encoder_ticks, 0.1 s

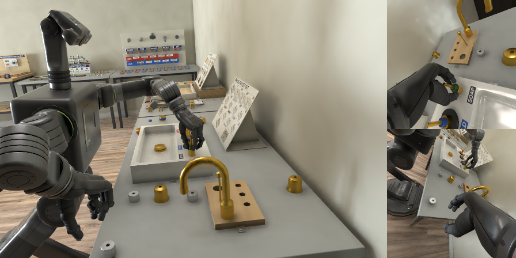R joints 103 125 -78 124 131 -91 -62, 177 -423 178, 1 1 -100, 39 92 1, 42, tips 15 18 124, 24 76 125, 6 76 125, -10 40 66, -22 39 60. L joints 92 46 -84 125 68 -63 37, 421 68 115, 1 0 -100, -70 71 -1, 23, tips 14 -27 124, 24 -64 125, 6 -65 125, -10 -42 58, -21 -40 53. Torso joints 240. Base. Camera 361 -895 519, 7 94 -33, 99 -10 -6
3219,3475,1162,3457,3541,1008,1342,42,15,18,124,24,76,125,6,76,125,-10,40,66,-22,39,60,3098,2575,1088,3468,2825,1332,2474,23,14,-27,124,24,-64,125,6,-65,125,-10,-42,58,-21,-40,53,240,0,0,2048

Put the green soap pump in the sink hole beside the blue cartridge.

3219,3474,1162,3457,3541,1008,1342,42,15,19,124,23,75,125,6,76,125,-10,40,66,-21,39,60,3098,2575,1088,3467,2825,1332,2474,24,14,-28,124,24,-65,125,6,-67,125,-10,-41,63,-21,-39,57,240,0,0,2048
